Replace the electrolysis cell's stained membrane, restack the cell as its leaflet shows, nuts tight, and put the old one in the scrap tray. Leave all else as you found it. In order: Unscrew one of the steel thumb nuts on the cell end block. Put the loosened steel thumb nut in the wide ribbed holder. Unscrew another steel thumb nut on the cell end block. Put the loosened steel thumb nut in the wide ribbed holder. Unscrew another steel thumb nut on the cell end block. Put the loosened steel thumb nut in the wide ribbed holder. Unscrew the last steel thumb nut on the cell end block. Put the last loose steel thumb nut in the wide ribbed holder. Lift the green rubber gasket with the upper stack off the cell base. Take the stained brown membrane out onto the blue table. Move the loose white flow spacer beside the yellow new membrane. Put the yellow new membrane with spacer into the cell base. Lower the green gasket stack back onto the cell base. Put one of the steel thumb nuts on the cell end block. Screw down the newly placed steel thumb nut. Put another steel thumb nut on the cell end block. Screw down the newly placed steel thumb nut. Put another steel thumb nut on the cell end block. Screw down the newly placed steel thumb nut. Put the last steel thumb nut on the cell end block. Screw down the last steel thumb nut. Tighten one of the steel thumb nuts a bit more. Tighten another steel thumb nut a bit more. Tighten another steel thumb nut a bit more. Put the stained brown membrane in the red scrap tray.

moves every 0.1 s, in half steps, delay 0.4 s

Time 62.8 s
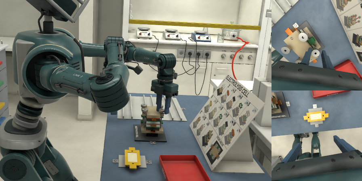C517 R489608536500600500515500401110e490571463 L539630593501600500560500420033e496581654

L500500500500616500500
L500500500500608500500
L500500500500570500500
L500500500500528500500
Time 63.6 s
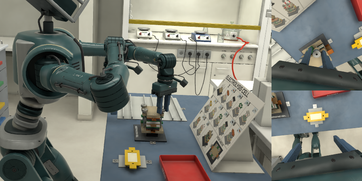C517 R489608536500600500515500401110e490571463 L539630593501600500427501431033e496579654

hold
hold
L502500501500492500500
L502500501500454500500
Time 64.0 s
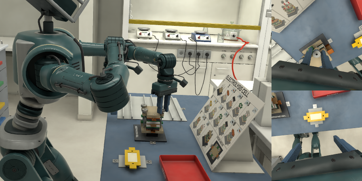C517 R489608536500600500515500401110e490571463 L539630592501600500427501432026e496579654

L502500501500410500500
L502500501500388500500
L500500500500384500500
L498500499500382500500
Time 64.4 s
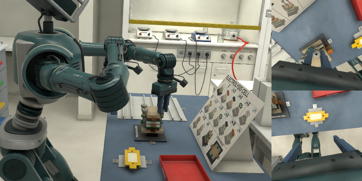C517 R489608536500600500515500401110e490571463 L539630592501600500430501428024e496579654

L499500497500382500500e500512496
L499500494500384500500
L499500494500384500500
L500500493500384500500
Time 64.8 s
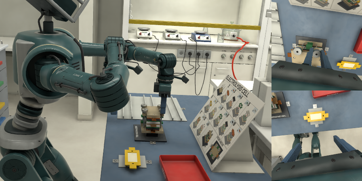C517 R489608536500600500515500401110e490571463 L539630593501600500502500400024e496579655

L501500491500384500500
L502500489500384500500
L502500489500382500500
L505500489498382499500
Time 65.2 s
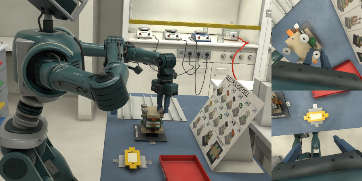C517 R489608536500600500515500401110e490571463 L539630594501600500576500435024e495581655

L507500488499384497500
L507500488499384497500
L509500489499382497500
L511500490498382496500
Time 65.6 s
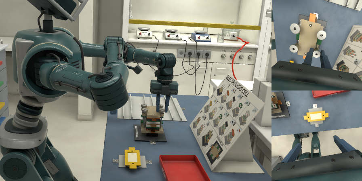C517 R489608536500600500515500401110e490571463 L538630594500600501599500513024e495582654

L513500491499382494500
L513500491500384496500
L513500494500382496500
L512500496500382496500
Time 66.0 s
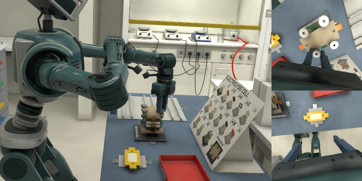C517 R489608536500600500515500401110e490571463 L538630594499600501557500582024e495583654

L512500496500382496500
L513500499503384495500
L513500499502384497500
L510500499502382497500
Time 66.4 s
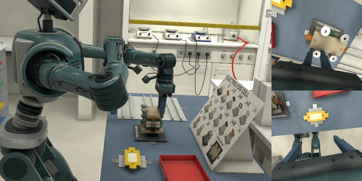C517 R489608536500600500515500401110e490571463 L538630593498600500477500597024e495585654

L509500501502382497500
L509500501503382499500
L506500502503390499500e501518491
L506502502503430499500
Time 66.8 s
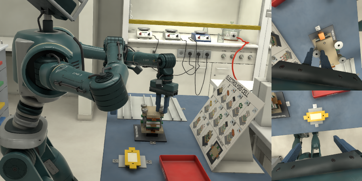C517 R489608536500600500515500401110e490571463 L538630592500600499412500548024e495587653

L503502502501472498500
hold
hold
L503502502501502498515
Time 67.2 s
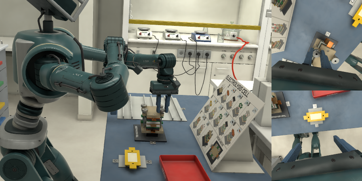C517 R489608536500600500515500401110e490571463 L539630592501600499404500471024e495589653

L503502502500502500509
hold
hold
L500498500501508498500
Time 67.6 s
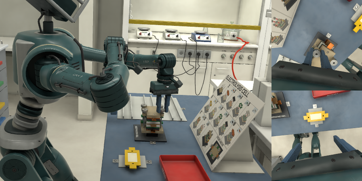C517 R489608536500600500515500401110e490571463 L539630592501600499406500466024e495590652

L500500500501546498500
L500500500500588500500
L500500500499612502500
L500498500500616500500
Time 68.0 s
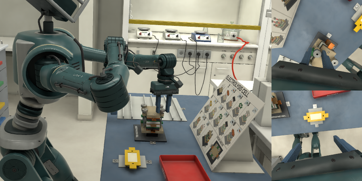C517 R489608536500600500515500401110e490571463 L539630593501600499406500467033e495590652

L500500500498616499500
L500500500498616499500
L500500500500616500500
L500498500500616500500
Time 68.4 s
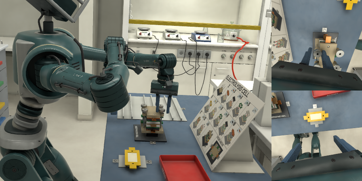C517 R489608536500600500515500401110e490571463 L539630593501600500404501528033e495589653

L501500498500616500500
L500500500500616500500
L500500500500616500500
L500500500499616502500
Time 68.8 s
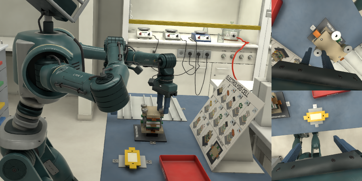C517 R489608536500600500515500401110e490571463 L539630593501600500456500590033e495586653

L500500500497616501500
L500500500498618499500
L500500500500616500500
L500500500500616500500
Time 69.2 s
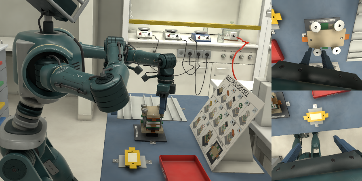C517 R489608536500600500515500401110e490571463 L539630593501600500537499593033e495584654

L501500498500616500500
L500500500500616500500
L500500500500616500500
L500500500499616502500
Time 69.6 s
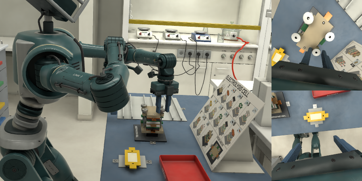C517 R489608536500600500515500401110e490571463 L539630593500600500594499535033e495583654

L500498500499618502500
L502498501498616499500
L500500500498616499500
L502500501500616500500
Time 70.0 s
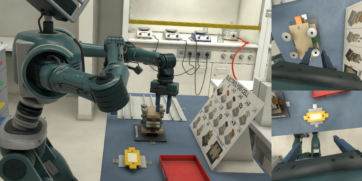C517 R489608536500600500515500401110e490571463 L539630593501600501589499454033e496581654

L500500500500616500500
L500500500500608500500
L500500500500570500500
L500500500500528500500
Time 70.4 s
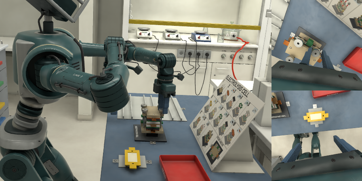C517 R489608536500600500515500401110e490571463 L539630593501600500525499403033e495580654

hold
hold
L500500500500500500467
hold
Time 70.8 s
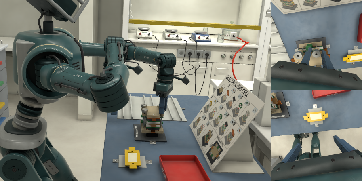C517 R489608536500600500515500401110e490571463 L539630593501600500464500407033e496579654

hold
hold
L498500499500492500500
L498500499500454500500
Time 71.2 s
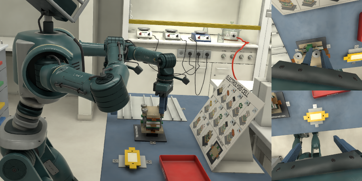C517 R489608536500600500515500401110e490571463 L539630593501600500464500407025e496579655

L498500499500412500500
L499500497500388500500
L499500497500382500500
L499500494500382500500
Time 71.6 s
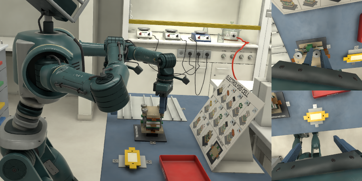C517 R489608536500600500515500401110e490571463 L539630593501600500469500405024e496579655

L499500494500384500500
L500500493500384500500e500510496
L501500491500382500500
L502500489500382500500
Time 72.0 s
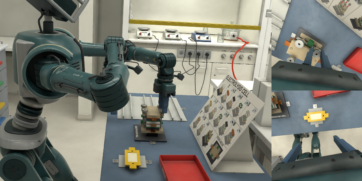C517 R489608536500600500515500401110e491571463 L539630594501600500545500411024e495580655

L502500489498382499500
L505500489498382499500
L507500488498382499500
L507500488499384497500
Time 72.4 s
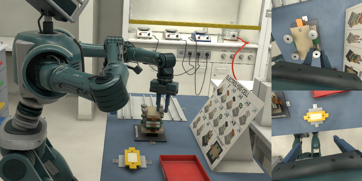C517 R489608536500600500515500401110e490572463 L539630594501600501596500473024e495581655

L509500489498382496500
L511500490499382494500e498512499
L513500491499382494500e499512497
L513498491500382496500e499512494
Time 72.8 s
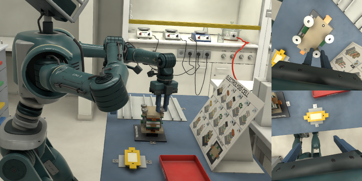C517 R489608536500600500515500401110e490572463 L538630594499600501585500553024e495582654

L513498494500382496500e500508496
L512498496500382496500
L512498496499382494500
L513496499500382496500
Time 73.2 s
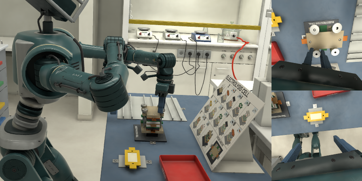C517 R489608536500600500515500401110e490571463 L538630593499600500518500598024e495584654

L512496500500382496500
L510496499502382497500
L509496501502380497500
L508496503501382498500
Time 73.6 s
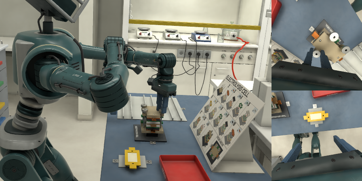C517 R489608536500600500515500401110e490571463 L538630593499600500439500579024e495586653

L506498502501390498500
L503498502501428498500
L503498502501470498500
hold
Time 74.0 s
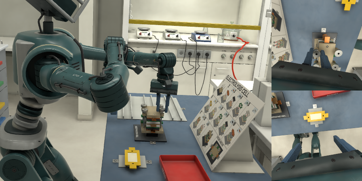C517 R489608536500600500515500401110e490571463 L539629592500600499400500508024e495587653

hold
L498480506500504500500
L495460518500510500500
L487462551500528500500
